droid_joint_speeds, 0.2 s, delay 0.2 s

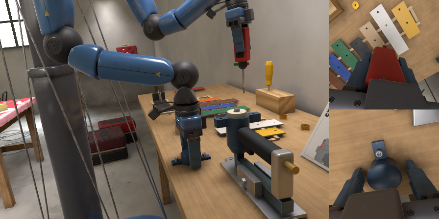R joints -5 -6 83 0 -78 -17, 380 -188 16, 0 0 -100, 37 -93 0, 75. L joints -16 20 99 1 -112 -8, 543 83 278, 11 -5 -99, -41 -91 0, 46. Torso joints 845. Base. Camera 483 -848 328, -23 94 -25, 97 21 -11

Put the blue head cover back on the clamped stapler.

[0.00, -0.01, 0.02, 0.00, -0.01, 0.00, 0.54, 0.00, 0.00, 0.00, 0.00, 0.00, 0.00, 0.61, 0.000, 0.000, 0.000, 0.00]
